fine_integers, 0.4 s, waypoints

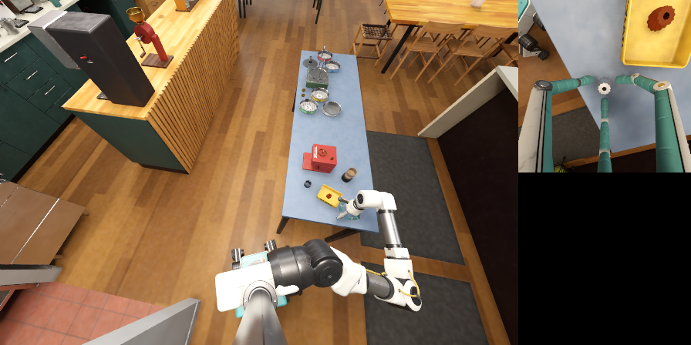R 215 -560 24, 0 0 -100, 29 -96 0, 46, tips 0 -30 200, 25 15 200, -25 14 200. Base. Camera 54 -25 1086, 46 -9 -88, -21 -98 -1
21533,-55996,2417,-31071,-4635,-41,4553,0,-2957,19986,2515,1464,19960,-2499,1436,19985,0,0,0

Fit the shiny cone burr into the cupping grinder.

21538,-56001,2435,-31076,-4633,-44,2040,0,-1754,19790,1434,784,19764,-1373,742,19790,-4,26,0
